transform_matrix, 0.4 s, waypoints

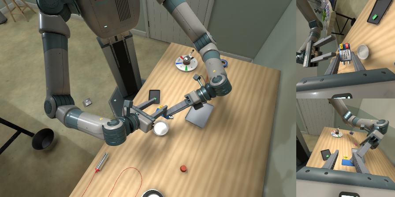R 573 -14 202, -33 81 -49, 90 42 8, 58. L 611 11 153, -18 -85 -49, -18 52 -84, 44. Camera 892 -165 819, -51 17 -84, 45 89 -9
right matrix: -0.274 0.903 -0.332 0.573 0.412 0.422 0.807 -0.014 0.869 0.084 -0.488 0.202; gripper: 0.058
left matrix: -0.966 -0.183 -0.181 0.611 0.062 0.517 -0.854 0.011 0.249 -0.836 -0.488 0.153; gripper: 0.044

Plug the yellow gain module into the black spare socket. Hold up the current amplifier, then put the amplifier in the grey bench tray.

right matrix: -0.272 0.902 -0.336 0.596 0.412 0.424 0.806 -0.075 0.870 0.081 -0.487 0.263; gripper: 0.060
left matrix: -0.899 -0.433 -0.062 0.615 -0.169 0.474 -0.864 0.041 0.404 -0.767 -0.499 0.146; gripper: 0.034
